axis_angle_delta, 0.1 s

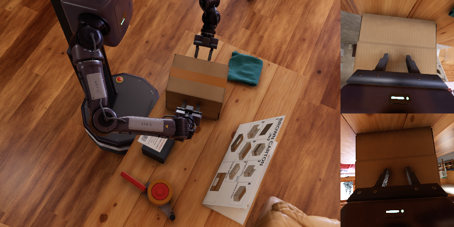R 481 -186 142, -4 84 -55, -100 -5 0, 50. L 468 49 141, 4 -84 -54, 100 5 0, 50. Base. Camera 593 -910 1624, -12 40 -91, 96 28 0

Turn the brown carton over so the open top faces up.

right position: -0.1 0.4 0.0
left position: 0.1 -0.4 0.0; rotation: 0.21 -0.84 0.49 0.1
base: 0.0 0.0 0.0
